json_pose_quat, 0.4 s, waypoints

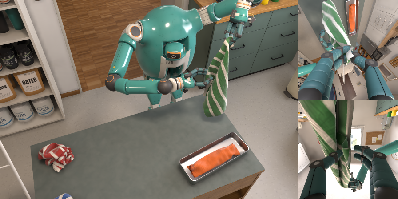R 467 23 1167, 1 100 0, -100 1 1, 26, tips 0 -22 145, 12 21 147, -12 21 147. L 496 80 1379, 38 -42 -82, 91 0 42, 0, tips 0 4 144, 12 -3 148, -12 -1 147. Base. Camera 1281 -576 2101, -62 22 -76, 34 94 -1
{"right": {"position": [0.467, 0.023, 1.167], "rotation": [0.501, -0.495, 0.504, 0.500], "gripper": 0.026, "thumb": [0.000, -0.022, 0.145], "index": [0.012, 0.021, 0.147], "middle": [-0.012, 0.021, 0.147]}, "left": {"position": [0.496, 0.080, 1.379], "rotation": [0.297, 0.708, 0.641, -0.001], "gripper": 0.000, "thumb": [0.000, 0.004, 0.144], "index": [0.012, -0.003, 0.148], "middle": [-0.012, -0.001, 0.147]}, "base": [0.000, 0.000, 0.000]}

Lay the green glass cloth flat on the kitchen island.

{"right": {"position": [0.467, 0.023, 1.168], "gripper": 0.016, "thumb": [0.000, -0.017, 0.145], "index": [0.012, 0.016, 0.147], "middle": [-0.012, 0.016, 0.147]}, "left": {"position": [0.496, 0.081, 1.379], "rotation": [0.297, 0.708, 0.641, 0.000], "thumb": [0.000, -0.020, 0.130], "index": [0.012, 0.020, 0.134], "middle": [-0.012, 0.020, 0.134]}}
